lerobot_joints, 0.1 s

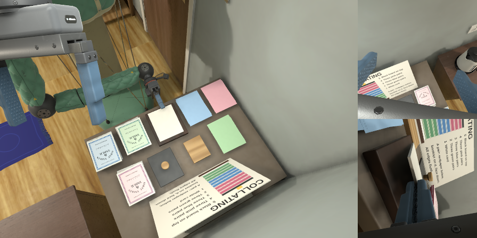R joints 15 18 -78 104 -64 -91 1, 539 60 846, 96 -24 -14, 14 -3 99, 3. L joints 120 13 -90 96 80 -67 43, 760 -241 1591, 62 -38 -69, -67 -71 -21, 110. Torso joints 873. Base. Camera 946 -195 1859, -28 25 -93, 64 77 2
{"right_j1.pos": 14.9, "right_j2.pos": 18.0, "right_j3.pos": -77.6, "right_j4.pos": 104.1, "right_j5.pos": -63.8, "right_j6.pos": -91.1, "right_j7.pos": 0.6, "right_grip.pos": 3, "left_j1.pos": 119.7, "left_j2.pos": 13.1, "left_j3.pos": -89.7, "left_j4.pos": 96.2, "left_j5.pos": 80.1, "left_j6.pos": -66.7, "left_j7.pos": 42.7, "left_grip.pos": 100, "t1.pos": 873.5, "forward.pos": 0.0, "left.pos": 0.0, "turn_left.pos": 0.0}

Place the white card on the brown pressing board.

{"right_j1.pos": 14.8, "right_j2.pos": 17.9, "right_j3.pos": -77.6, "right_j4.pos": 103.8, "right_j5.pos": -63.8, "right_j6.pos": -91.1, "right_j7.pos": 0.8, "right_grip.pos": 0, "left_j1.pos": 119.7, "left_j2.pos": 13.1, "left_j3.pos": -89.7, "left_j4.pos": 96.2, "left_j5.pos": 80.1, "left_j6.pos": -66.7, "left_j7.pos": 42.7, "left_grip.pos": 100, "t1.pos": 873.5, "forward.pos": 0.0, "left.pos": 0.1, "turn_left.pos": 0.0}
